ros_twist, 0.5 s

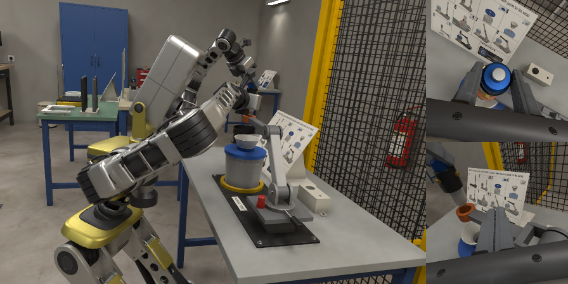R 317 251 379, 23 95 -21, 97 -23 -1, 0. L 255 414 432, 42 56 -72, 80 -60 0, 37. Base. Camera 553 -816 538, -33 91 -27, 93 36 8

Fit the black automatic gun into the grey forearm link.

right_twist: {linear: {x: 0.000, y: 0.000, z: 0.000}, angular: {x: 0.00, y: 0.00, z: 0.00}}
right_gripper: {position: 0.005}
left_twist: {linear: {x: -0.001, y: -0.001, z: -0.051}, angular: {x: 0.00, y: 0.00, z: 0.00}}
left_gripper: {position: 0.000}
cmd_vel: {linear: {x: 0.000, y: 0.000}, angular: {z: 0.000}}
